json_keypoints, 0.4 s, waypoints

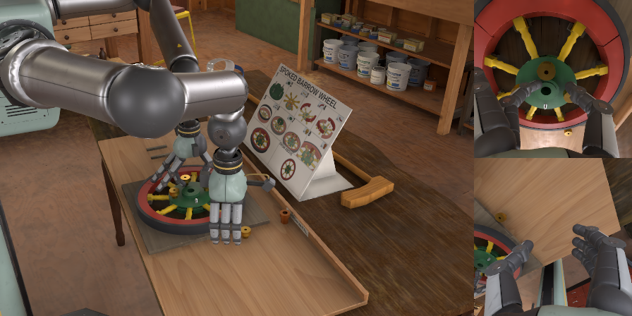R 407 -366 927, 0 0 -100, -49 -87 0, 64, tips 0 -42 145, 23 40 146, 0 40 146, -23 40 147. L 436 -24 841, 0 1 -100, 100 -1 0, 37, tips 0 29 145, 23 -102 129, 0 -26 147, -23 -101 131. Base. Camera 84 -1168 1587, 34 80 -49, 92 -40 0
{"right": {"points": [406.9, -366.7, 1047.0, 428.0, -329.6, 927.2, 386.7, -403.0, 926.8], "thumb": [0.0, -42.2, 144.8], "index": [23.0, 39.5, 146.4], "middle": [0.0, 39.7, 146.2], "ring": [-23.0, 39.9, 147.0]}, "left": {"points": [436.0, -24.6, 960.9, 464.6, -23.8, 840.9, 407.2, -23.5, 840.9], "thumb": [0.0, 29.3, 144.9], "index": [23.0, -102.4, 129.4], "middle": [0.0, -25.8, 146.7], "ring": [-23.0, -100.8, 130.8]}, "base": [0.0, 0.0, 0.000]}

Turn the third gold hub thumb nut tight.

{"right": {"points": [407.0, -362.0, 1048.0, 427.8, -325.2, 928.1, 386.7, -398.6, 928.0], "thumb": [0.0, -42.8, 144.7], "index": [23.0, 39.2, 146.4], "middle": [0.0, 39.3, 146.1], "ring": [-23.0, 39.8, 147.1]}, "left": {"points": [407.7, 20.9, 959.6, 434.8, 21.0, 839.5, 379.8, 21.4, 839.7], "thumb": [0.0, 26.8, 144.6], "index": [23.0, -102.1, 129.4], "middle": [0.0, -25.8, 146.5], "ring": [-23.0, -103.1, 128.6]}, "base": [-0.3, -0.3, 0.000]}
